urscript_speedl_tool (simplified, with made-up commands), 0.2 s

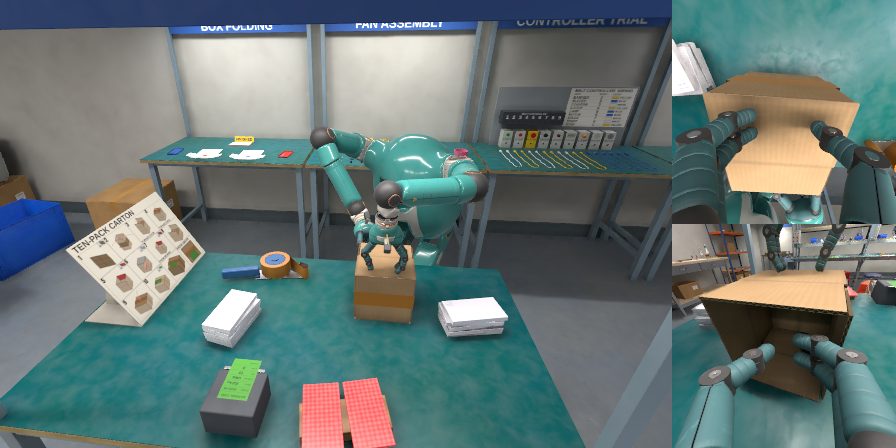R 128 647 1018, 22 28 -93, -97 0 -23, 20, tips 0 -19 146, 12 18 147, -12 18 146. L 133 581 843, 2 100 9, -99 1 12, 59, tips 0 38 145, 12 -38 146, -12 -38 147. Base. Camera 765, -1 46 89, 100 1 0

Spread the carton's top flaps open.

right: speedl(in_tool([0.162, 0.042, 0.094, -0.05, 0.50, 0.02]), a=5)
right: rq_move(214)
right: set_thumb([0.000, 0.000, 0.000])
right: set_index([0.000, 0.000, 0.000])
right: set_middle([0.000, 0.000, 0.000])
left: speedl(in_tool([0.000, 0.000, 0.000, 0.00, 0.00, 0.00]), a=5)
left: rq_move(134)
left: set_thumb([0.000, 0.000, 0.000])
left: set_index([0.000, 0.000, 0.005])
left: set_middle([0.000, 0.000, 0.000])
set_base([0.000, 0.000, 0.00])
